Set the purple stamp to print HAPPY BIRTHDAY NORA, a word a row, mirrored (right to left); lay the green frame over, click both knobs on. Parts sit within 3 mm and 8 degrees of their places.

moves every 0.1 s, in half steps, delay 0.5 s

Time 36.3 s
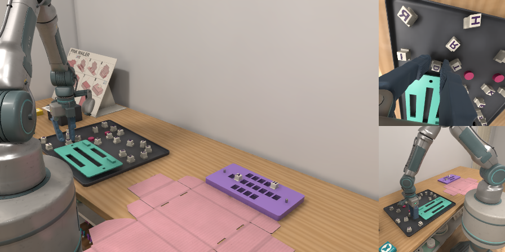C523 R384651564500600500580500561026e387507512

hold
hold
hold
R500480497
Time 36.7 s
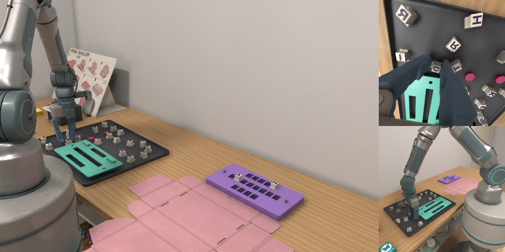C523 R384651564500600500580500561024e387507512

R501462498
R510442492500494500500
R525430486500486500500
R558434470502472501500
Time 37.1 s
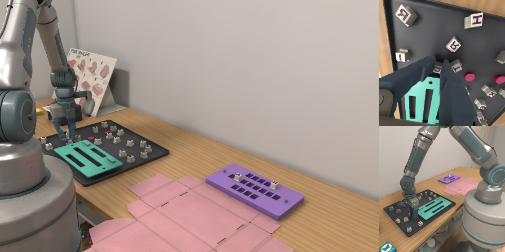C523 R384651564500600500580500561015e387507512

R591450454500460500500
R610470445500452500500
R611484443498448499500
R610492445498442499500
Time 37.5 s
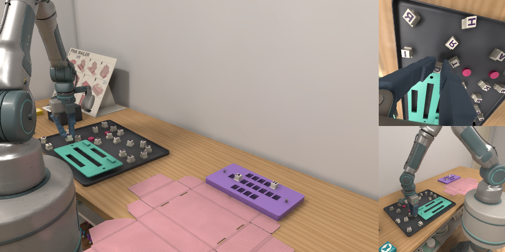C523 R386643563500600500578500563015e388500505

R608496447501438498500
R610498445501436498500
R607498445501436498500
R603498448498434499500
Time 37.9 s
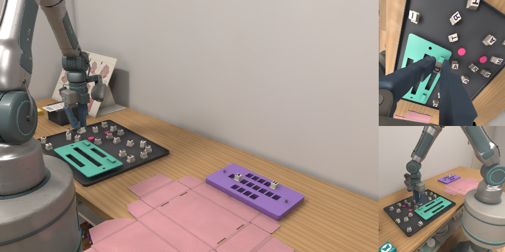C523 R406633554499600501555500584015e400493495

R602498449500434497500
R601498451501432498500
R601498451501432498500
R601500451498432499500
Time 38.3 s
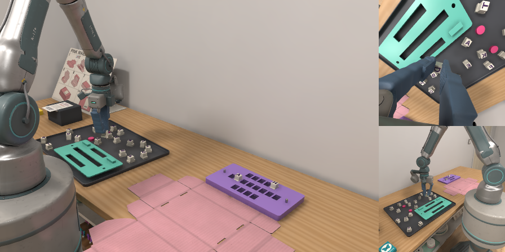C523 R429633543499600501512499599015e411491489

R599500450498432499500
R599498452501430498500
R598498451501430498500
R599500452500432497500
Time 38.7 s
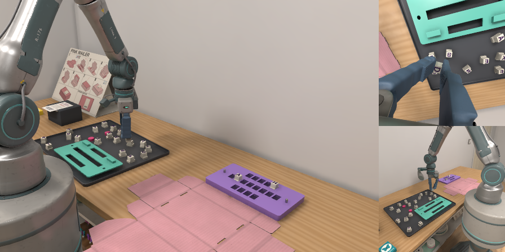C523 R451633532499600501463499593015e422492484

R601500451500432497500
R602500449500432500500
R603498450500432500500
R604500449500434497500
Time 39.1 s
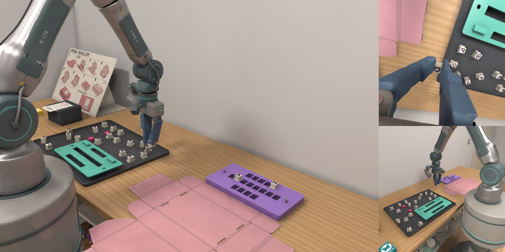C523 R473633522499600501422499562015e432494479

R604498449500436497500
R607498448500438497500
R610500448500440497500
R611504446501442498500
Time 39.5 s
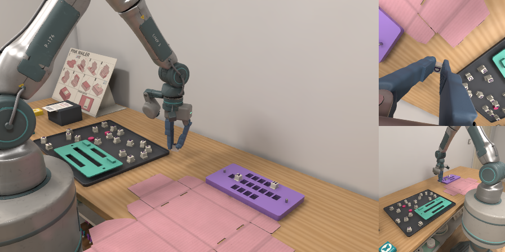C523 R494633511498600500401498517015e444498474

R611508446501446498500
R603514450500454497500
R588520459500464497500
R558528473500476497500
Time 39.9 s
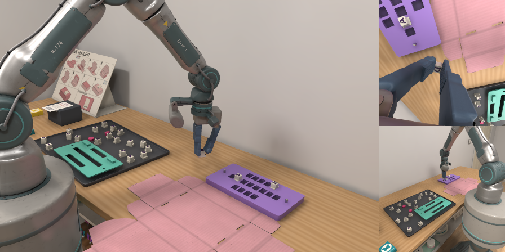C523 R518633500499600500405499470015e456505469

R533530484500484497500
R513522495
R501512498
R497506500
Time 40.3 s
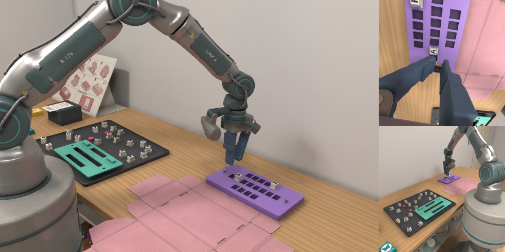C523 R541636489499600500422499437015e469517464

hold
hold
hold
hold
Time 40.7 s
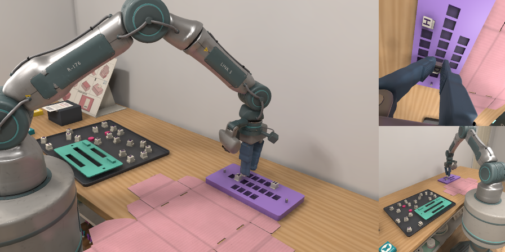C523 R548641486500600499429500430015e472522463

hold
hold
R495496504
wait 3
R497508498
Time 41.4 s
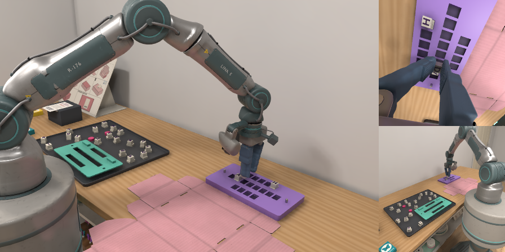C523 R548642486500600499429500430015e473523463

R496520499
R496522499
R497518500
R497514500
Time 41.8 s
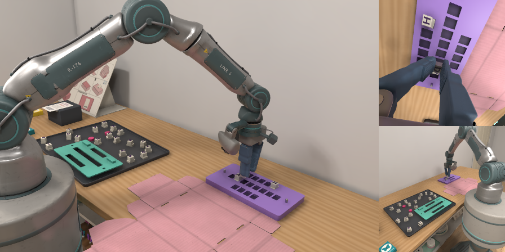C523 R548642486500600499429500430015e472522464

R497510500
R497508500
R497508500
hold
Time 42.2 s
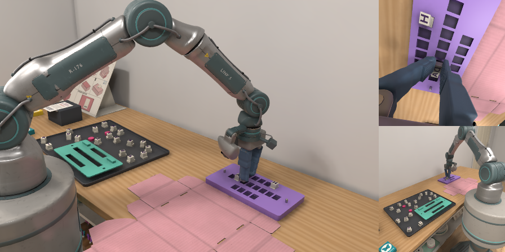C523 R547647486500600499429500430015e474525464

hold
R497502500500500500510
R497502500500500500507
hold
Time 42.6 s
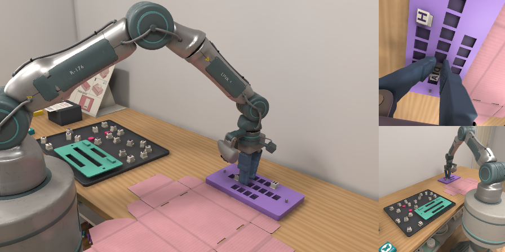C523 R547649486500600499429500430015e475526464

hold
hold
hold
hold
hold
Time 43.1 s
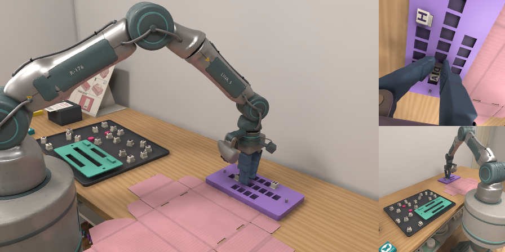C523 R547650486500600499429500430025e475527464

R496494499
R496490499
R497480498
R494468501500500500503
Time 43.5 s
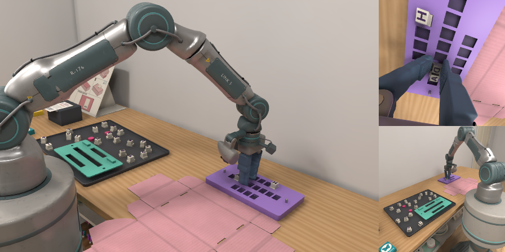C523 R547650486500600499429500430022e475527464

R478454511500498500500
R453450525
R423458544498498499500
R401472558500496500500
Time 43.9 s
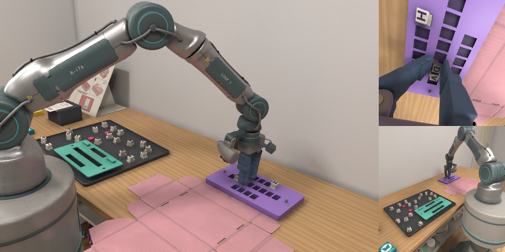C523 R547649486500600500429500430022e474525464

R390482562500494500500
R389490561
R387494563499496502500
R387496563500494503500
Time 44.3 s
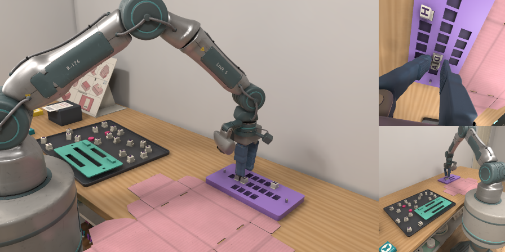C523 R541640489500600500430500429025e466515466

R387498563500492503500
R389498561502494501500
R389498561502494501500
R389498561500494503500
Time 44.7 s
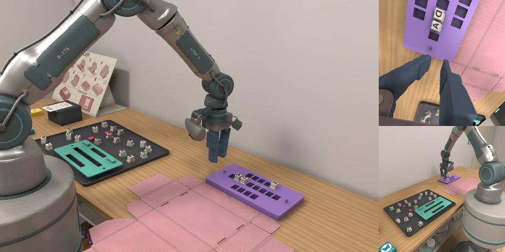C523 R517637503501600499432500427025e454505473

R389498564500492503500
R389498564502492501500
R390498562502492501500
R390498562500494503500
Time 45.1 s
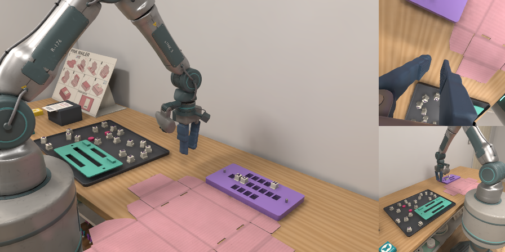C523 R494637516501600499435500424025e441499480

R390498562500494503500
R390498562502492501500
R390498562502492501500
R389498564502492501500
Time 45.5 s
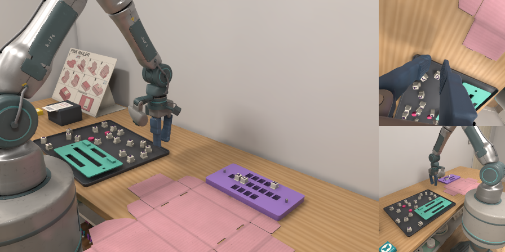C523 R470637530501600500440500420025e429497487

R389498564500494503500
R390498562500494503500
R392498563502492501500
R389498564502492501500
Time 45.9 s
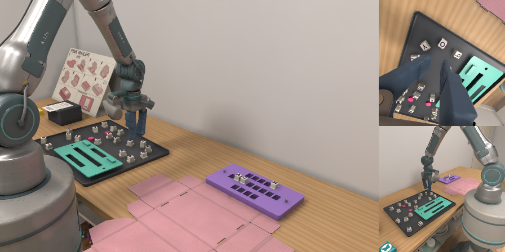C523 R446637543501600500444500417025e417496494

R389498564500494503500
R390500562500496503500
R391502565502496501500
R392506563502494501500
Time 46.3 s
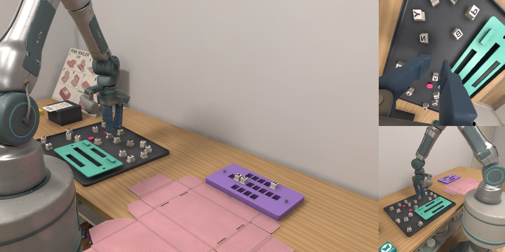C523 R422637557501600499448500415025e405498501

R401514558
R414520549502496504500
R440526533
R465530519
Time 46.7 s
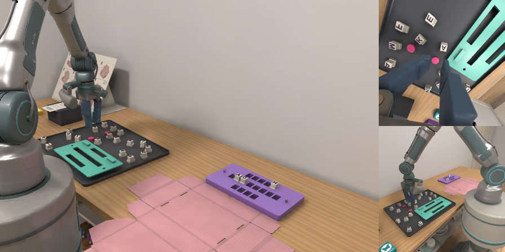C523 R398637571501600499452500412025e392503508

R484524508502500501500
R496512502
R501504498
hold
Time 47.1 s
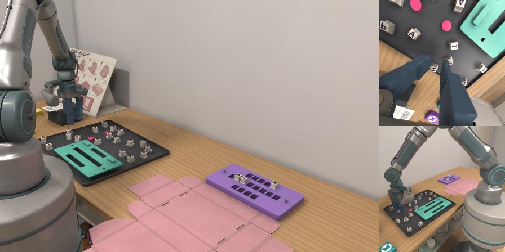C523 R378641582500600499455500411025e383510515

hold
hold
hold
hold
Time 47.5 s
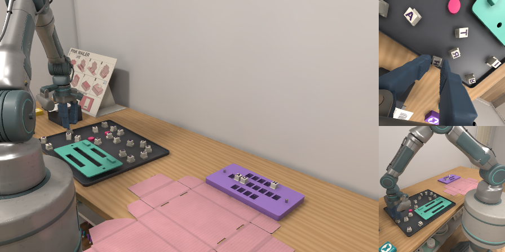C523 R375646584500600500455500411025e382513517

hold
R502498497
hold
R501496496
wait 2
R498508499500502500500
R499518502500504500500
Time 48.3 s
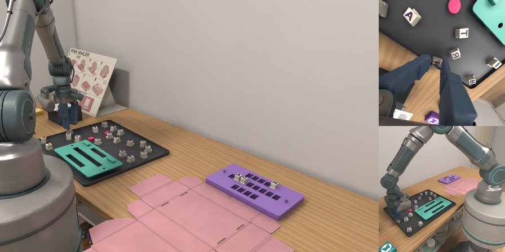C523 R375646584500600500455500411025e382513517

R499520502
R500514497
R500508497
R500506497
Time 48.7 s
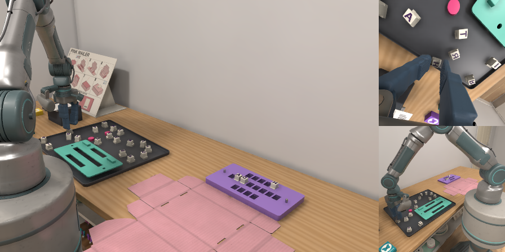C523 R375646584500600500455500411025e382514517

hold
R500500497
R500498497501500498475
hold
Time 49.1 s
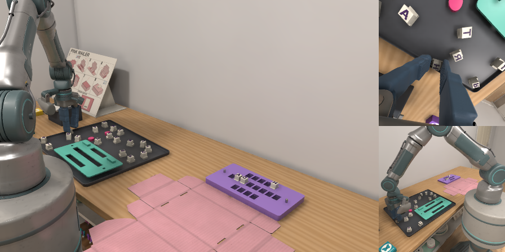C523 R375650584500600500453500412025e382516519

R500498497500500500500
hold
hold
hold
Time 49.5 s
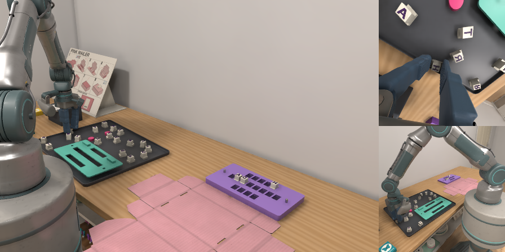C523 R375651584500600500453500412025e382517520

R500482497
R501464496
R509440491
R524428483
